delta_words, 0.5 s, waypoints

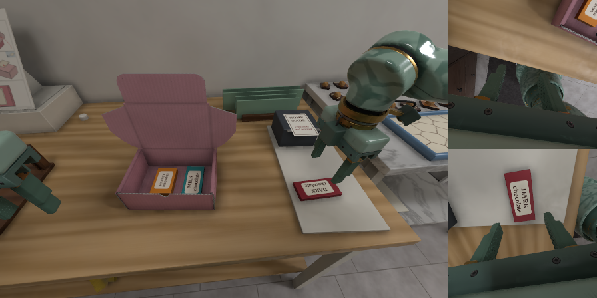R 229 304 263, -1 100 0, 21 1 -98, 66. L -290 242 130, 0 100 1, 99 0 14, 50. Base. Head -8 44. Camera 1220, 0 69 72, 100 1 0

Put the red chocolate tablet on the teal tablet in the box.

R right 13 down 9 cw 5 L right 0 B500500500
